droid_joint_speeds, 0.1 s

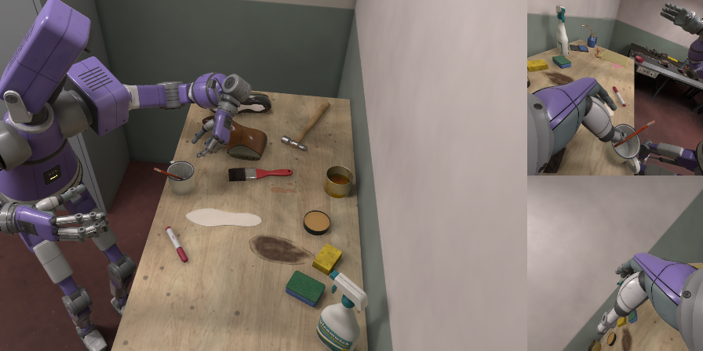R joints 65 49 -13 137 -123 51 -73, 455 -78 410, 22 97 -8, 97 -20 15, 96, tips 15 -12 123, 21 106 124, 4 106 125, -13 107 122. L joints 5 59 45 105 120 -101 3, 294 354 178, -40 -64 -66, -88 47 9, 29, tips 15 -15 125, 15 -74 125, 6 -44 74, -10 -40 66. Torso joints 456. Camera 1106 -321 1146, -44 54 -72, 75 66 5

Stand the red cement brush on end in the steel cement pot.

[0.00, 0.00, 0.00, 0.00, 0.00, 0.00, 0.00, 0.00, 0.000, 0.000, 0.000, 0.000, 0.000, 0.000, 0.000, 0.000, 0.000, 0.000, 0.000, 0.000, 0.42, 0.55, -0.48, -0.78, -0.15, -0.03, -0.93, 0.74, 0.000, 0.000, 0.000, 0.000, 0.014, 0.000, 0.000, 0.000, 0.000, 0.000, 0.000, 0.000, 0.000]
